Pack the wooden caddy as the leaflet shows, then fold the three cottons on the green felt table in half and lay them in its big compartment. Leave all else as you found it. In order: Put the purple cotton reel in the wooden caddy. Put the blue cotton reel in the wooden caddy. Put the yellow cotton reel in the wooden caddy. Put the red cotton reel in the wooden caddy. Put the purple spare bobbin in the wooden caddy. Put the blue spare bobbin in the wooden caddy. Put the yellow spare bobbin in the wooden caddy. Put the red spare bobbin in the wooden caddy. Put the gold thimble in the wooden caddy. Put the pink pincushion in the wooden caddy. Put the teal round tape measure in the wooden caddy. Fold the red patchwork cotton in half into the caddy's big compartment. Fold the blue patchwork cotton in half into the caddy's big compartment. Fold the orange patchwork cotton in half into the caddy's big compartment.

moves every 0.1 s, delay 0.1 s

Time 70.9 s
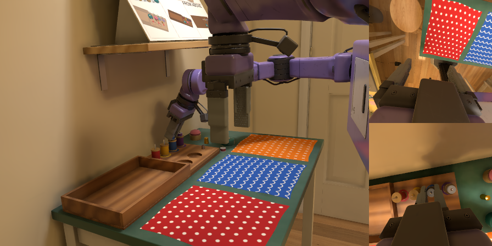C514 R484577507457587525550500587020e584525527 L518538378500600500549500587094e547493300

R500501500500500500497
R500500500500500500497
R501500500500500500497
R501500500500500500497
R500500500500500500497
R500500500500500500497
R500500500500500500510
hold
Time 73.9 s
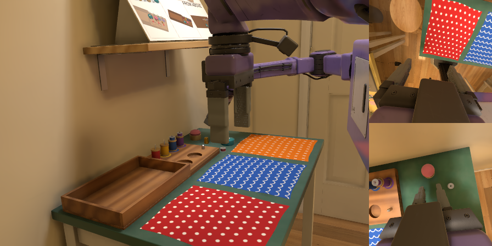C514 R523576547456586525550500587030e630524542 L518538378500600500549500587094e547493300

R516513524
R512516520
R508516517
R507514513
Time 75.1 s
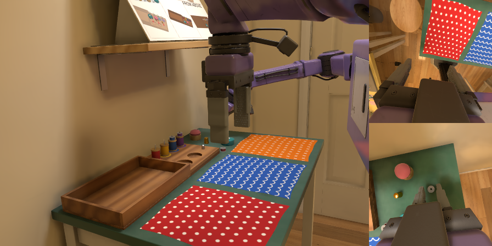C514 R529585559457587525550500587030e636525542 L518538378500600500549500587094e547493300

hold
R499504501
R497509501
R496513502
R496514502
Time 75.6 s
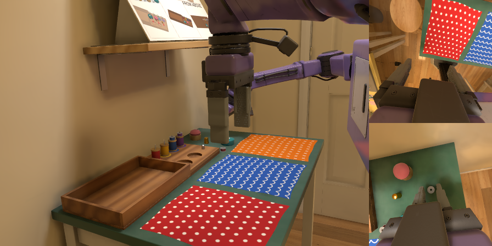C514 R528588559457587525550500587030e634525542 L518538378500600500549500587094e547493300

R497511502
R498508501
R499504501
R500503500
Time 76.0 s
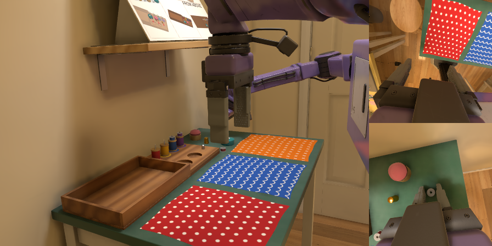C514 R527591559457587525550500587030e633526542 L518538378500600500549500587094e547493300

R500501500
hold
hold
R500500500500500500497
hold
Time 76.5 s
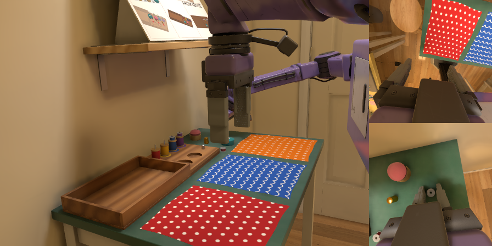C514 R527591560457587525550500587030e633526542 L518538378500600500549500587094e547493300

R500500500500500500497
hold
R500500500500500500497
hold
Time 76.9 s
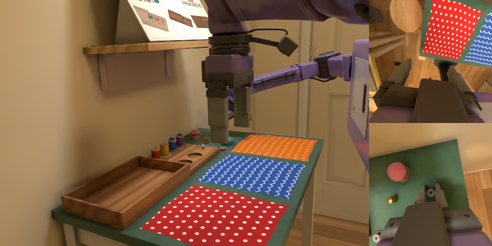C514 R527591560457587525550500587021e633526542 L518538378500600500549500587094e547493300

R500500500500500500497
hold
R500500500500500500497
R500500500500500500497
R500500500500500500497
R500500500500500500497
R500500500500500500497
R500500500500500500497
R500500500500500500497
R500500500500500500497
R500497500500500500497
R500491499500500500497
R499483499500500500497
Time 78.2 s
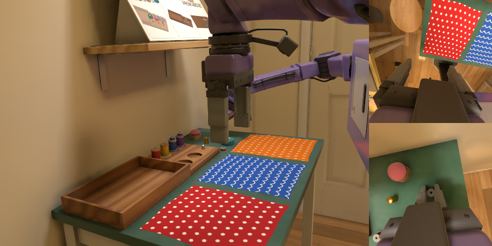C514 R527590560457587525550500587020e633526542 L518538378500600500549500587094e547493300

R499475498500500500497
R496472494500500500497
R491472487500500500497
R483476477500500500497e486499500
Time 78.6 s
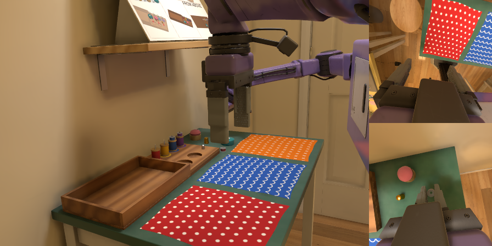C514 R526581557457587525550500587020e633524542 L518538378500600500549500587094e547493300

R476482467500500500497e477501501
R471488460500500500497e470502500
R469490458500500500497
R469490457500500500497
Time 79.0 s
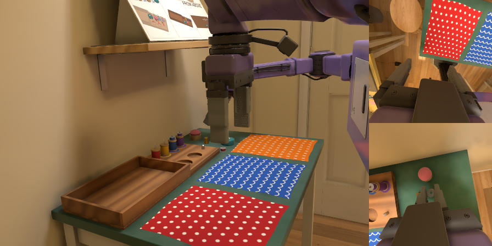C514 R517575544457587525550500587020e623524542 L518538378500600500549500587094e547493300

R469490457500500500497
R469490457500500500497
R469490457500500500497e461497492
R468491458500500500497e460499489
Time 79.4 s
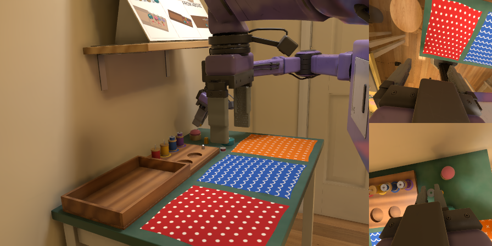C514 R506572528457587525550500587020e609523539 L518538378500600500549500587094e547493300

R467494458500499500497e458499486
R466496460500500501497e458498483
R466498463500500501500e459499481
R468499466
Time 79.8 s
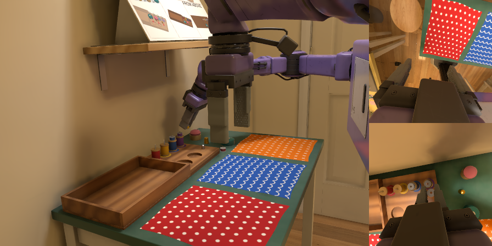C514 R494570513457587525550500587020e594522533 L518538378500600500550500587094e547493300

R470499469500499500497
R473500473
R476500476
R480501479e478503483
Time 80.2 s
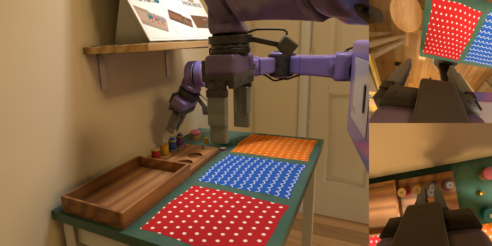C514 R483570502457587525549499587020e582521525 L518538378500600500549500587094e547493300

R484501482
R488502486
R491501491
R495501494
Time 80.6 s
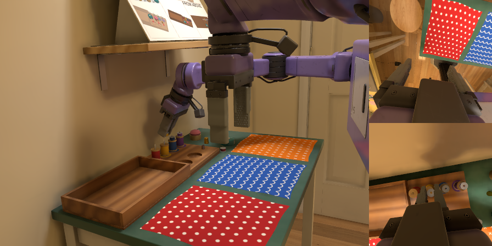C514 R478571497457587525549499587020e577522520 L518538378500600500549500587094e547493300

R497500496
hold
R499501500
hold
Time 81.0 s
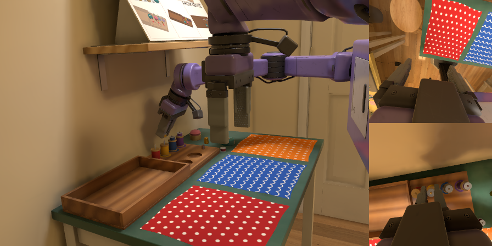C514 R478571496457587525549500587020e576522520 L518538378500600500549500587094e547493300

R500502500
hold
hold
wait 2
R500501500
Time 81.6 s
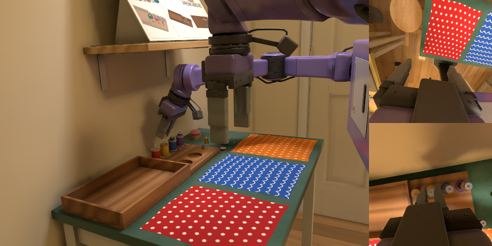C514 R478572496457587525549500587020e576522520 L518538378500600500549500587094e547493300

hold
R500502500
R500503500
R500504500
R500505500
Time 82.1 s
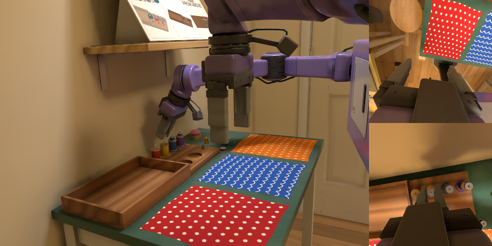C514 R477572496457587525549500587020e576523519 L518538378500600500549500587094e547493300

R500505500
R501506500
R501506500
R500506500500501500497
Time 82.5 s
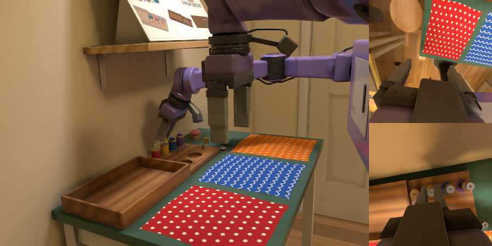C514 R478574496457587525549500587020e576523520 L518538378500600500549500587094e547493300

R500505500
R500504500
R500503500
R500502500
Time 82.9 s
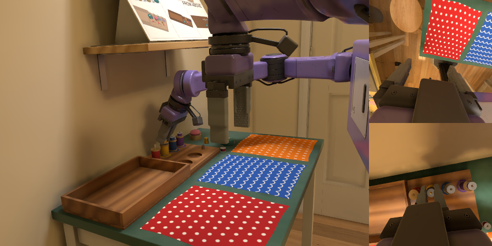C514 R478576496457587525550500587020e576524519 L518538378500600500549500587094e547493300

R500501500500499500497
R500501500500499500497
R500500500500500500497
R500500500500500500497
